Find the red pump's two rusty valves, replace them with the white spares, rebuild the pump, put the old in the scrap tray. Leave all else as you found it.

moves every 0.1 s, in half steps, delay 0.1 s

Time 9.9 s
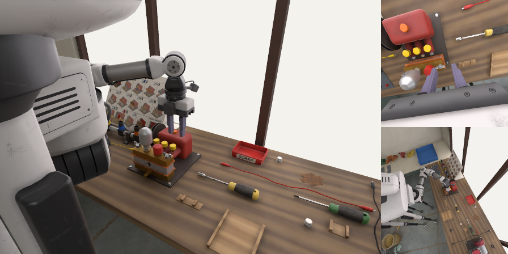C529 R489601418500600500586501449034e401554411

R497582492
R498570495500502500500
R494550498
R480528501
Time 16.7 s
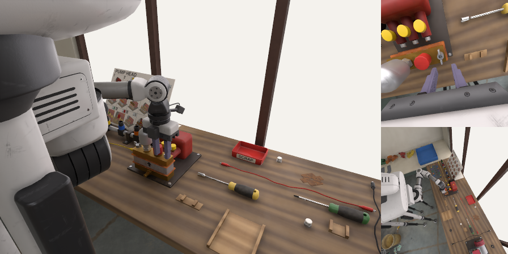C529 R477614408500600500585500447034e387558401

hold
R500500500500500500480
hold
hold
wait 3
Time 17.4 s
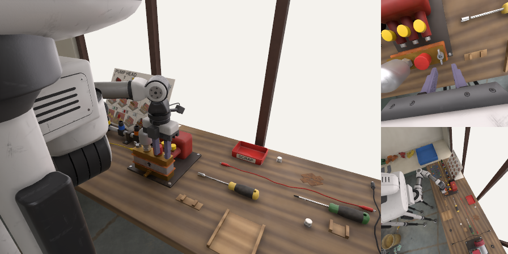C529 R478614408500600500585500447034e387558401

hold
hold
R508500514
R519500535
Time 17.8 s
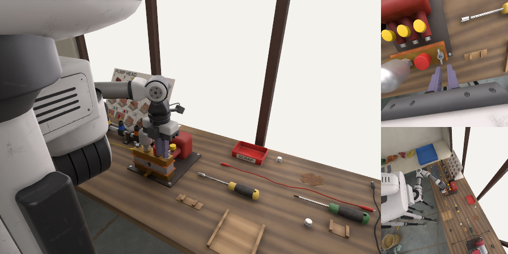C529 R478614408500600500585500447014e387558401

R521502540
R512508524
R505510508
R501512503
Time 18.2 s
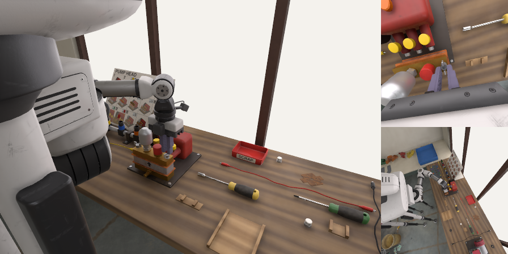C529 R481615414500600500585500447014e391558404

R500510500
R500506500
hold
hold
R500500500500500500486
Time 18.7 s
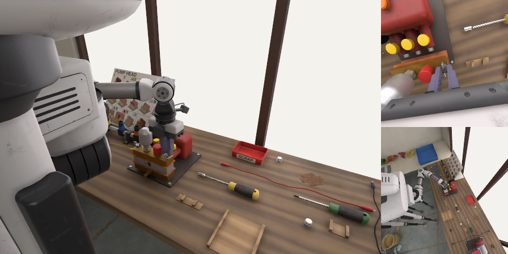C529 R481617414500600500585500447014e391559405

hold
hold
hold
hold
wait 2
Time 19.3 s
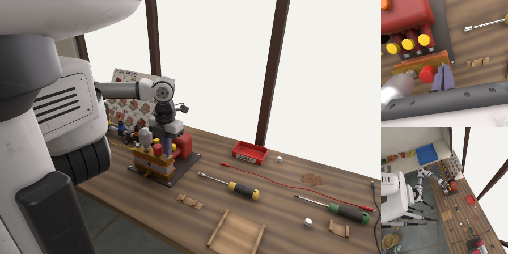C529 R481617414500600500585500447003e391559405

hold
R504476506
R509454521e510486508
R520464555
R528490583
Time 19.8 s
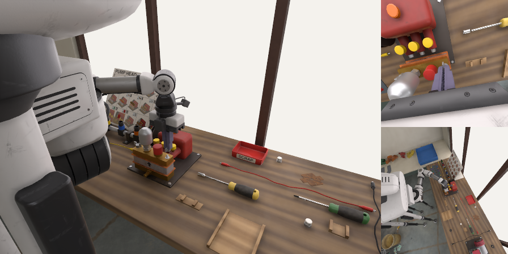C529 R482611418500600500585500447003e392557405

R533504598500498500500
R534506601
R532508600
R531510593
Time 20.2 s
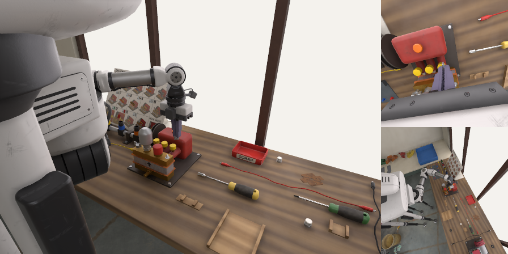C529 R490612440500600499585500448003e404557413

R522520566
R512530535
R504522512
hold
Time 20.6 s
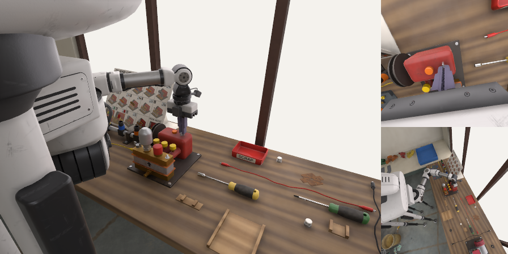C529 R493616450500600500585500448003e410559416

hold
R500504500500500500531
hold
hold
hold
